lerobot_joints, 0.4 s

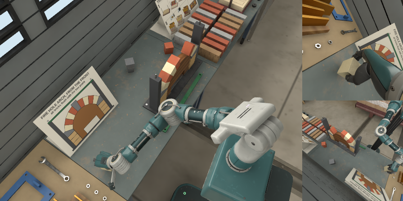R joints 56 8 -90 79 18 -74 64, 563 92 82, 6 -23 -97, 97 24 0, 50, tips 15 15 125, 24 80 125, 6 80 125, -10 41 58, -21 40 52. Torso joints 883. Base. Camera 194 341 1369, 22 -46 -86, -90 -44 1
{"j1.pos": 56.4, "j2.pos": 8.4, "j3.pos": -89.6, "j4.pos": 78.5, "j5.pos": 17.8, "j6.pos": -73.7, "j7.pos": 64.2, "grip.pos": 52, "thumb_x.pos": 15.4, "thumb_y.pos": 14.9, "thumb_z.pos": 124.6, "index_x.pos": 23.8, "index_y.pos": 79.6, "index_z.pos": 125.2, "middle_x.pos": 6.3, "middle_y.pos": 79.5, "middle_z.pos": 125.4, "ring_x.pos": -9.7, "ring_y.pos": 41.1, "ring_z.pos": 57.7, "little_x.pos": -21.3, "little_y.pos": 40.2, "little_z.pos": 52.4, "t1.pos": 882.6, "forward.pos": 0.0, "left.pos": 0.0, "turn_left.pos": 0.0}

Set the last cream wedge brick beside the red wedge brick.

{"j1.pos": 62.6, "j2.pos": 15.2, "j3.pos": -83.0, "j4.pos": 90.3, "j5.pos": 26.1, "j6.pos": -80.9, "j7.pos": 62.7, "grip.pos": 37, "thumb_x.pos": 18.2, "thumb_y.pos": 53.6, "thumb_z.pos": 112.7, "index_x.pos": 21.5, "index_y.pos": 58.7, "index_z.pos": 121.4, "middle_x.pos": 5.2, "middle_y.pos": 56.7, "middle_z.pos": 118.6, "ring_x.pos": -10.6, "ring_y.pos": 42.5, "ring_z.pos": 55.9, "little_x.pos": -21.2, "little_y.pos": 41.0, "little_z.pos": 51.0, "t1.pos": 882.4, "forward.pos": 0.0, "left.pos": -0.1, "turn_left.pos": 0.0}
